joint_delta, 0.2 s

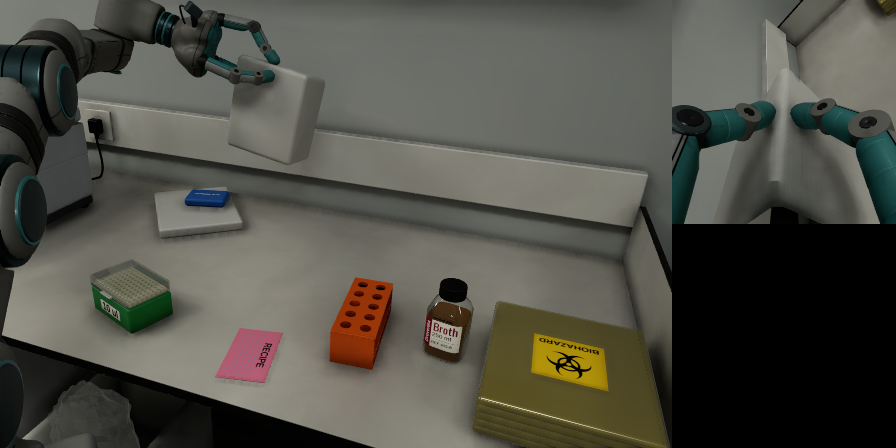R joints 18 51 2 44 -70 97 -89, 589 -490 393, -44 -84 -33, 3 35 -94, 18, tips 0 -18 177, 13 9 177, -19 12 177. Camera -427 -146 569, 82 -40 -42, -43 -90 3

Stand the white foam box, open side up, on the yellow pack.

R533470498510564532519485t498520488i490496494m527476477
